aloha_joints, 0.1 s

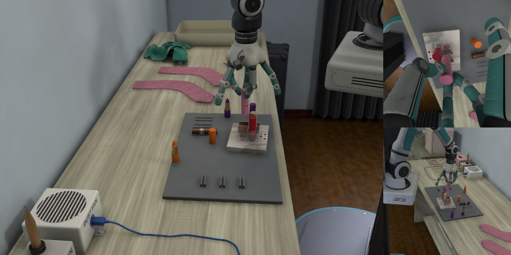R joints -41 14 127 -1 40 87, 369 271 966, 0 -1 -100, 71 -70 1, 14, tips 0 -15 145, 89 -29 146, 8 12 145, -8 14 145, -88 -29 145. Torso joints 704. Camera 0 1263 1435, 42 -77 -48, -89 -46 -3
[-0.722, 0.240, 2.210, -0.012, 0.694, 1.510, 0.09, 0.000, -0.015, 0.145, 0.089, -0.029, 0.146, 0.008, 0.012, 0.145, -0.008, 0.014, 0.145, -0.088, -0.029, 0.145, 0.704]

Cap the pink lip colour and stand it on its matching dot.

[-0.721, 0.240, 2.215, -0.007, 0.681, 1.509, 0.00, 0.000, 0.003, 0.133, 0.088, -0.029, 0.145, -0.002, -0.003, 0.135, 0.001, -0.001, 0.135, -0.088, -0.029, 0.145, 0.704]
